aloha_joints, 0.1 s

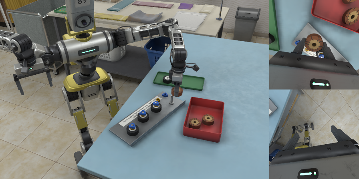R joints -8 129 29 107 132 -94 31, 345 -312 281, 0 0 -100, 0 -100 0, 110. L joints 114 55 -115 88 -76 86 -102, 482 331 113, 0 0 -100, 75 -66 0, 56. Torso joints 376. Base. Camera 1339 -310 891, -73 34 -59, 45 89 -5
[1.997, 0.958, -2.013, 1.532, -1.322, 1.495, -1.778, 0.51, -0.131, 2.245, 0.502, 1.873, 2.304, -1.633, 0.547, 1.00, 0.376, 0.000, 0.000, 0.000]

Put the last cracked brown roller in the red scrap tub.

[1.950, 0.842, -2.021, 1.246, -1.278, 1.502, -1.942, 0.42, -0.131, 2.246, 0.503, 1.871, 2.305, -1.635, 0.546, 1.00, 0.375, 0.000, 0.000, 0.000]
